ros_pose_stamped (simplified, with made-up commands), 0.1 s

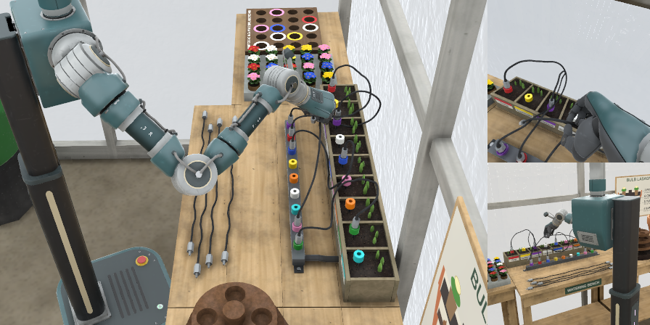R 646 -222 181, 16 36 -92, 91 -42 0, 0, tips 17 36 107, 19 53 109, 7 44 74, -10 40 66, -22 39 59. Base. Camera -40 -1353 1192, 28 69 -67, 92 -40 -3
pose: {position: {x: 0.6455, y: -0.2218, z: 0.1814}, orientation: {x: -0.825, y: -0.530, z: -0.167, w: 0.108}}
gripper: {position: 0.0000}
thumb: {thumb_x: 0.0174, thumb_y: 0.0364, thumb_z: 0.1069}
index: {index_x: 0.0189, index_y: 0.0526, index_z: 0.1087}
middle: {middle_x: 0.0065, middle_y: 0.0436, middle_z: 0.0738}
ring: {ring_x: -0.0100, ring_y: 0.0404, ring_z: 0.0659}
little: {little_x: -0.0217, little_y: 0.0392, little_z: 0.0594}
base: {forward: 0.0000, left: 0.0000, turn_left: 0.000}

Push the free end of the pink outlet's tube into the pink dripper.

pose: {position: {x: 0.6359, y: -0.2324, z: 0.2106}, orientation: {x: -0.824, y: -0.530, z: -0.167, w: 0.109}}
gripper: {position: 0.0003}
thumb: {thumb_x: 0.0185, thumb_y: 0.0444, thumb_z: 0.1029}
index: {index_x: 0.0208, index_y: 0.0437, index_z: 0.1038}
middle: {middle_x: 0.0065, middle_y: 0.0435, middle_z: 0.0713}
ring: {ring_x: -0.0100, ring_y: 0.0404, ring_z: 0.0634}
little: {little_x: -0.0207, little_y: 0.0392, little_z: 0.0574}
